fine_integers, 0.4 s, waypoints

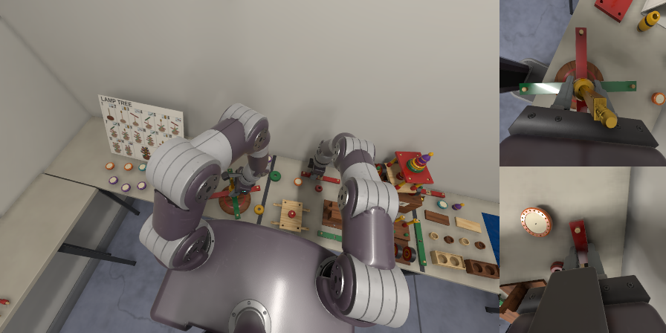R 546 -164 17, 0 0 -100, 100 0 0, 21. L 331 174 115, -12 45 -89, 97 26 0, 35. Base. Camera 8 17 916, 49 13 -86, 25 -97 0
54579,-16421,1695,-22192,-22224,-7,2097,33129,17443,11511,-16598,-21689,-4111,3469,0,0,0

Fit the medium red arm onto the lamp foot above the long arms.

54467,-16384,1782,-22199,-22234,-23,1294,33113,17361,11657,-16608,-21694,-4110,5269,-2,21,0
